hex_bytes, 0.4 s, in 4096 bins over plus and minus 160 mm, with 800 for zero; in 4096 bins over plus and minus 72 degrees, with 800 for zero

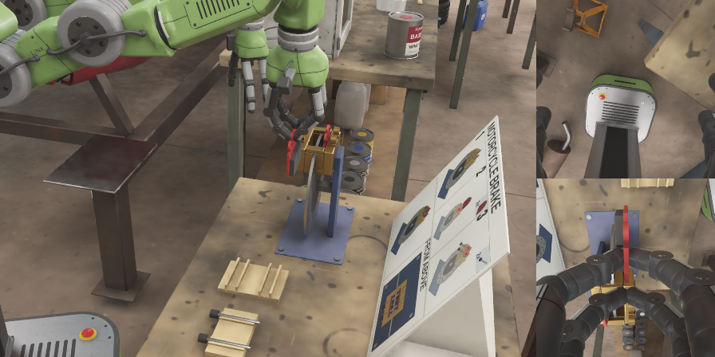R 57 438 899, 4 99 14, -97 0 24, 0, tips 19 -6 146, 18 8 146, -18 6 146, -18 -4 146. L -28 533 1263, 0 100 1, 33 1 -94, 126, tips 18 74 147, 18 -74 147, -18 -74 147, -18 74 147. Base. Camera 1520, 1 51 86, 100 -3 0

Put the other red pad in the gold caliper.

40878B7268077947FEFFA800800800800800800800800800800800800800800800800800800000800800800800800800800800800800800800800800800
